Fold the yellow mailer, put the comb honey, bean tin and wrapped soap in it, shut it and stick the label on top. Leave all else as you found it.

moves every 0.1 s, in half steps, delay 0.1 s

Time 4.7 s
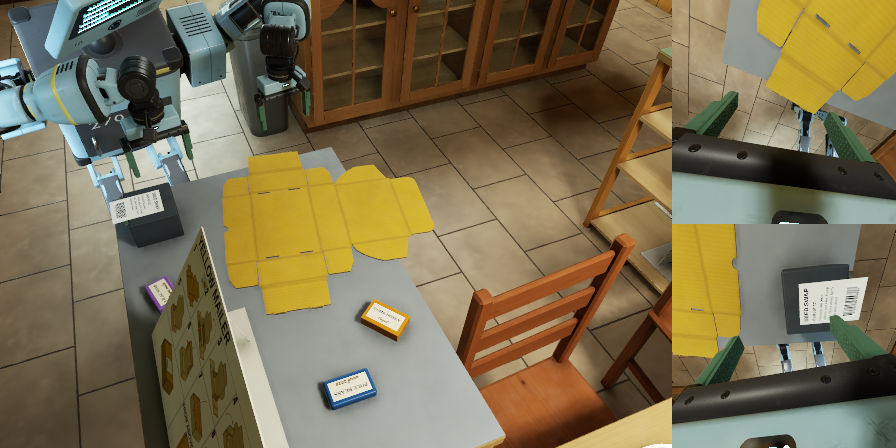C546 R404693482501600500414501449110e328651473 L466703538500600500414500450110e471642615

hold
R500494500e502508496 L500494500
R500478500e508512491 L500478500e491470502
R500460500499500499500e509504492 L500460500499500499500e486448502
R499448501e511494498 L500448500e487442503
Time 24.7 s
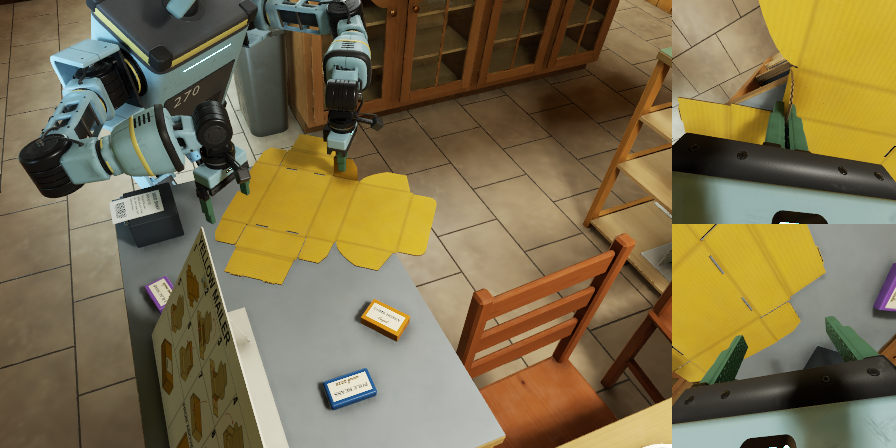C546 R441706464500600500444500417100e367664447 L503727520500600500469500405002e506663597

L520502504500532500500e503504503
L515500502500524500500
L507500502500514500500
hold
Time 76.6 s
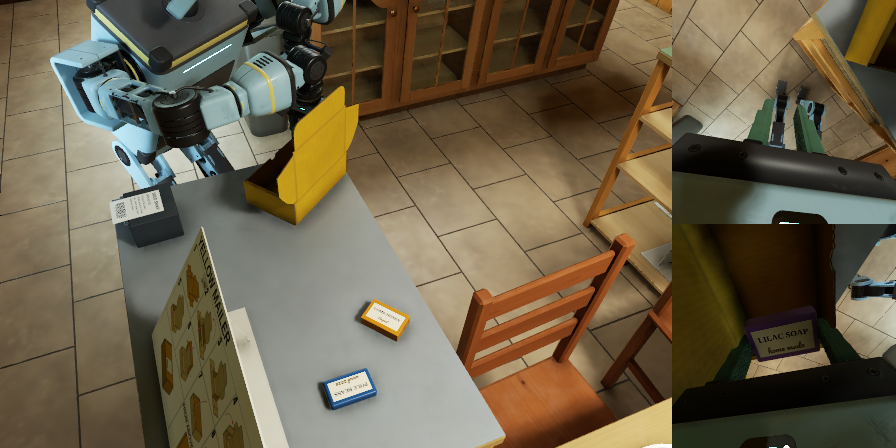C546 R483709524500600500414500552077e423657477 L473707575500600500443501418027e509644643

R501586499
R501580499
R499570501
R499546501
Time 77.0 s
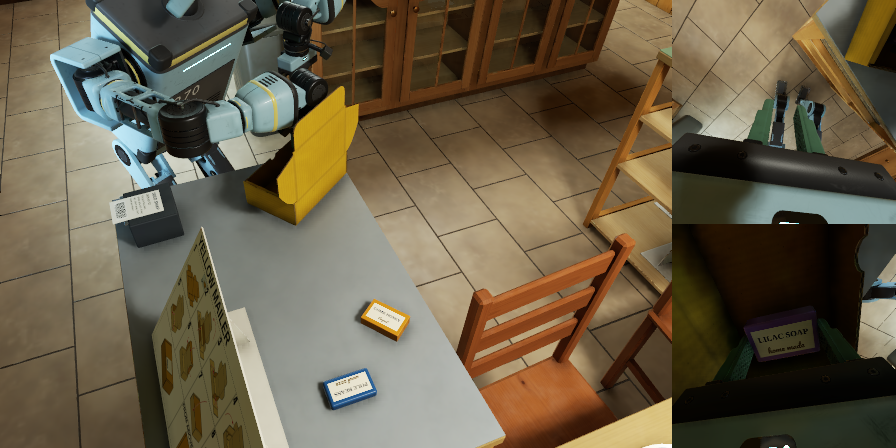C546 R483726524499600500415500553077e424665477 L473707575500600500443500418027e509644643

R500524500
R500506500
R500500500
hold
R500500500500500500510 L506498500500504500500
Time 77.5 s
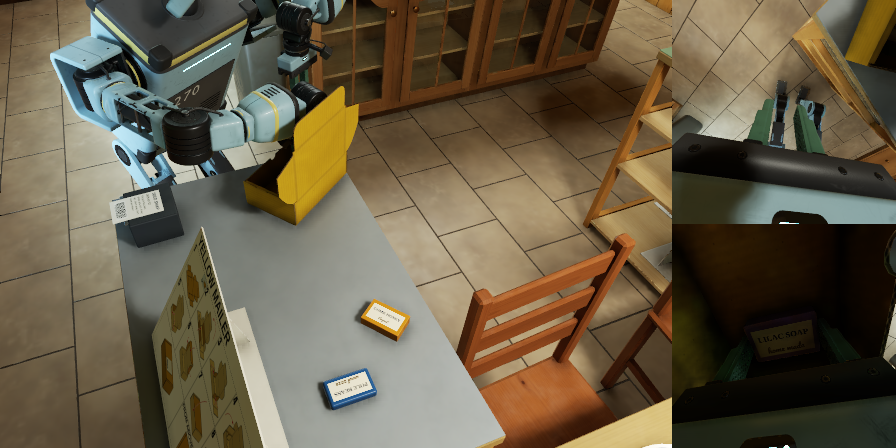C546 R483732524500600500415500552077e424668477 L473707575500600500443500418027e509644643

R500500500500500500509 L535488504500528500500
R500494500 L569476508500556500540
R500456500 L586470512500568500540
R500416500 L587470511501570499540
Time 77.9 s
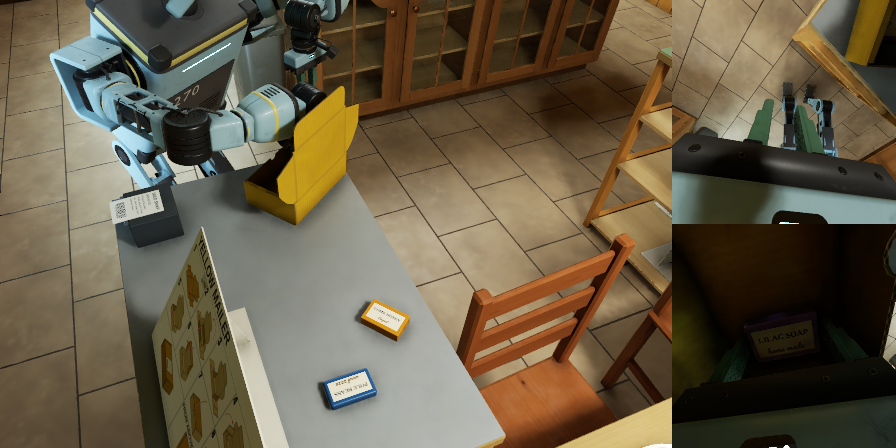C546 R483732524500600500415500553086e424668477 L480705576500600500427500432028e510646647

R500398500500502500500 L586470509501570499540
R500398503500506500500 L585470508501570499540e497510521
R502402514500524500500 L586470509500570500539e496504517
R501408526499542501500 L584470511500570500500e498504510
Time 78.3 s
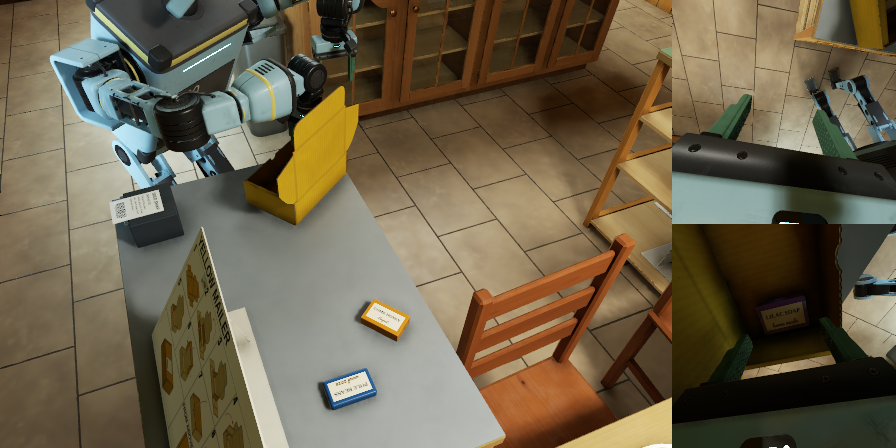C546 R483712525500600500416500554086e423658477 L499698578500600500403500477086e509650654

R502410533499556501500 L584470511501570499500e500502503
R501414537500564500523e505440536 L584472511501570499500
R501412537500568500500 L585470508499572499500
R499412538500568500500 L585470508499572499500
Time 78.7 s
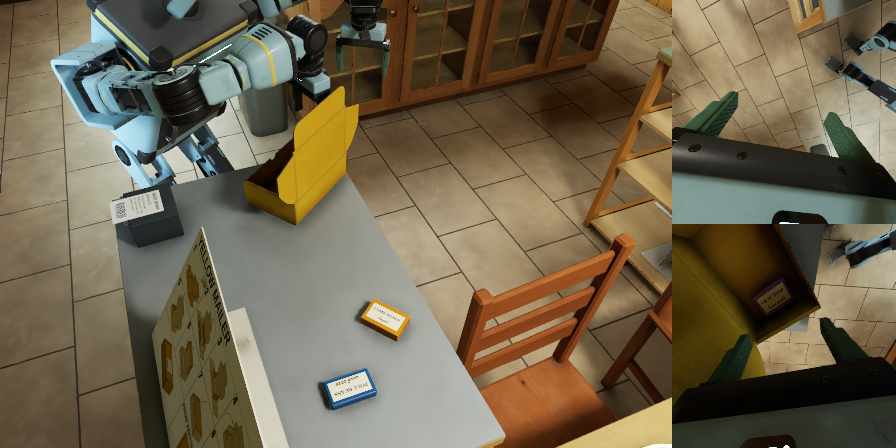C546 R483694530500600500438500579087e424646484 L516693580500600500403500522110e509651655

R500414540500566500500 L585472508501570499500
R502414538499566501500 L579472508500564497500
R502414538499568501500 L548484506499540499500
R501420537499564499500 L517494501499516499500
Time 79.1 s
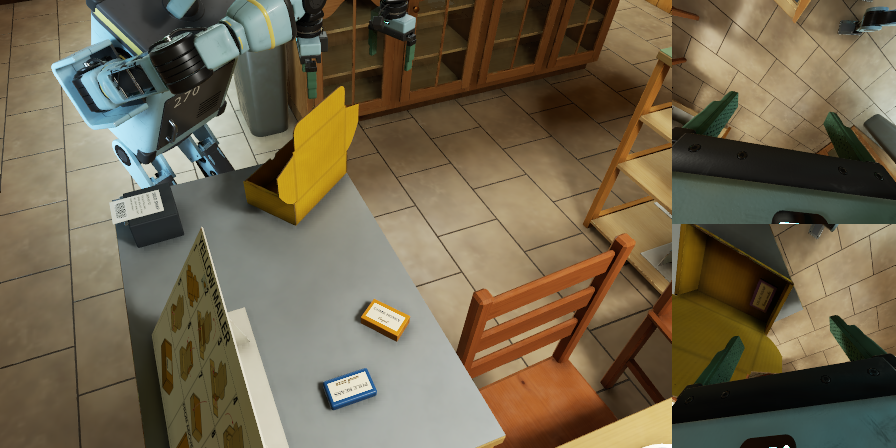C546 R483673540499600500490500600109e424634494 L536685582500600500431500572110e510651652

R499450523499538499500
R498484507500512500500 L497500497501500499500
R500500497
hold
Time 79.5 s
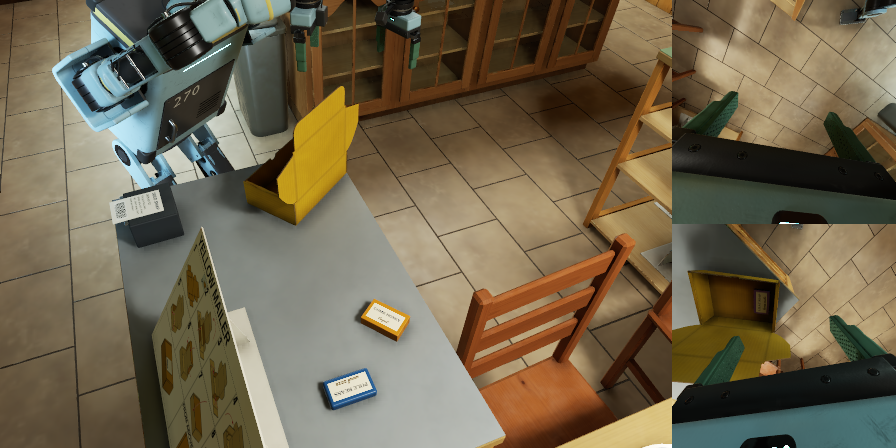C546 R483661545500600500520500598109e424627501 L538685582500600499436501577110e510651651

hold
hold
L500498503
hold
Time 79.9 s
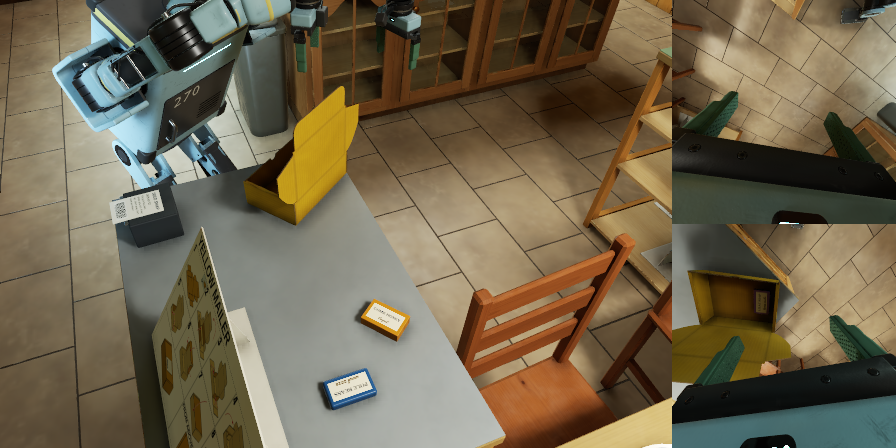C546 R483662545500600500520500598109e424627501 L538685582501600500436500577110e510651651

hold
hold
B499502499
B496507497
B492515495
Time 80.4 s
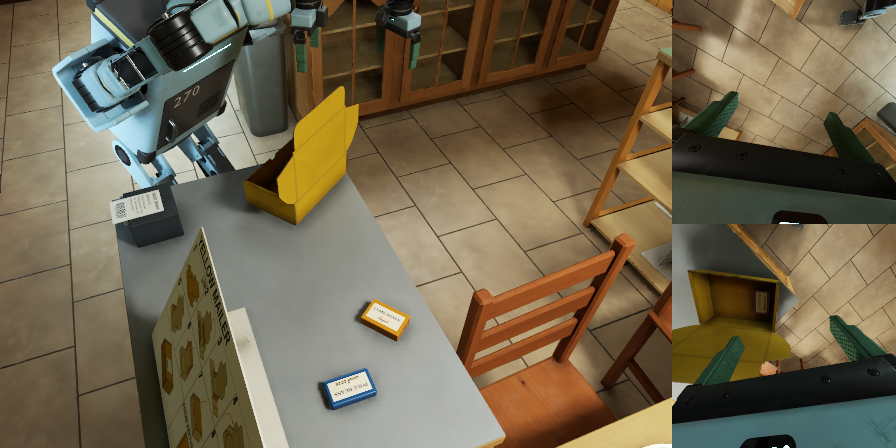C546 R483662545500600500520500598109e424627501 L538684582501600500436500577110e510651651

B488522492
B485528490
B483531488
B482532487
